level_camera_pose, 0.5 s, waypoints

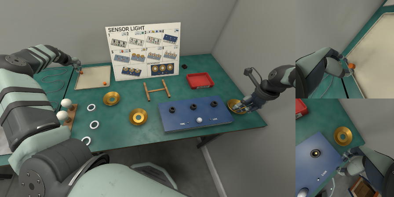R 396 446 264, -55 83 -11, 82 56 13, 26, tips 12 20 104, 20 59 105, 6 58 105, -8 34 55. L -448 510 599, 0 100 1, 14 1 -99, 17, tips 13 -19 105, 13 -60 105, 5 -37 62, -8 -34 55. Base. Head 22 54. Camera 547, 0 81 58, 100 0 0
R599611316445583489582556513026t500500500i500500500m500500500r500500500 L388627400500600501514501401017t500500500i500500500m500500500r500500500 B500500500 E500500

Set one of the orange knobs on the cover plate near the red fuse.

R599612316445583489582556513026i500501500 L387632400499600500514500401018
